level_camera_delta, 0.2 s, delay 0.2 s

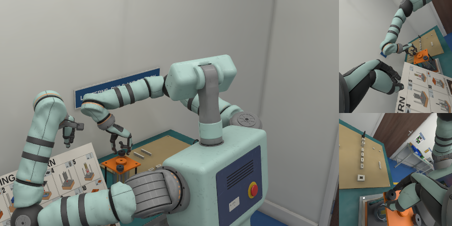R -130 786 1504, -1 100 0, 100 1 0, 19, tips 13 18 105, 12 62 106, 5 37 61. L -265 634 1260, 1 99 17, -5 17 -98, 9, tips 13 -29 105, 18 -50 105, 4 -50 106. Base. Camera 957, 2 39 92, 100 -5 0

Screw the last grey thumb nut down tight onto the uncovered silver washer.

R500500501501393500501t500500500i500499500m500500501 L500500500500500500499i500500499m500500500 B500500500
